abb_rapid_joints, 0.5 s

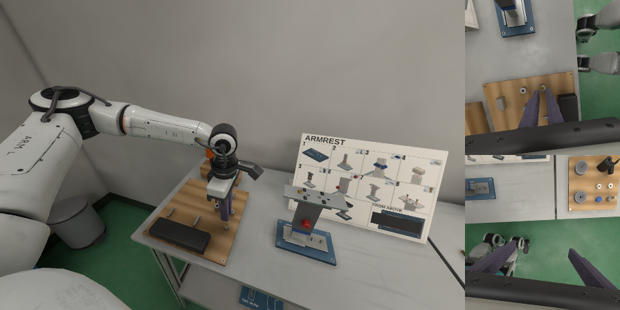R joints -8 115 31 111 -58 100 -148, 343 -375 271, 0 0 -100, 0 -100 0, 128. L joints 112 49 -115 114 -80 77 -18, 414 218 82, 0 0 -100, -98 -19 0, 16. Torso joints 316. Base. Head 30 32. Camera 148 44 497, 74 42 -53, 49 -87 0
T_ROB_R: MoveAbsJ [-7.6,115.2,30.6,111.0,-58.4,99.7,-147.7], vmax, fine, tool0;
T_ROB_R: g_MoveTo 128.0;
T_ROB_L: MoveAbsJ [112.4,49.3,-115.4,114.2,-79.7,76.8,-18.2], vmax, fine, tool0;
T_ROB_L: g_MoveTo 15.5;
Set_torso [316.4];
Set_base [0.0,0.0,0.0];
Set_head [29.6,31.9];

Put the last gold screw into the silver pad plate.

T_ROB_L: MoveAbsJ [110.2,49.3,-116.4,114.4,-82.3,74.9,-17.6], vmax, fine, tool0;
Set_head [29.4,32.0];
